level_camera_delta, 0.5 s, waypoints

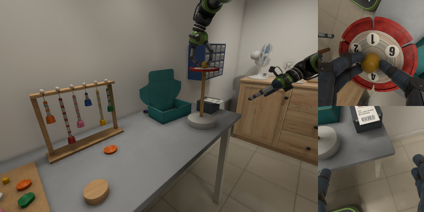R 500 229 730, -40 70 58, 83 0 56, 126, tips 0 -75 146, 12 74 147, -12 74 147. L 220 63 763, 27 96 -11, -89 30 34, 21, tips 0 20 145, 12 -18 146, -12 -19 147. Base. Camera 396, -1 35 94, 100 4 0

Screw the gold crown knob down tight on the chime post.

R500500500500500500500 L503500503501620499485t500488496i500507498m500509498 B500500500
